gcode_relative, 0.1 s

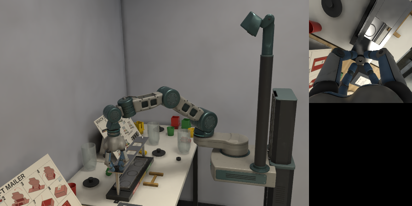R 591 339 177, 0 0 -100, -97 25 0, 33, tips 0 -26 157, 26 0 158, 0 26 157, -27 0 157. Base. Camera 28 1516 851, 28 -92 -28, -96 -28 -4

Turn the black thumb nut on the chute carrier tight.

G91 G1 X0.0 Y0.0 Z0.0 A0.0 B0.0 C0.0 S25.4
M100 (thumb) 0.0 2.2 0.1
M100 (index) -2.3 0.0 -0.4
M100 (middle) 0.0 -1.5 0.0
M100 (ring) 1.5 0.0 0.0
